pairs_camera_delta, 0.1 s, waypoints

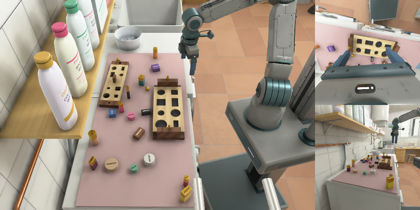R 137 -186 1187, 1 66 75, 25 72 -65, 110. Base. Camera 1038, -1 -66 -75

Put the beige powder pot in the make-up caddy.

grip=-34
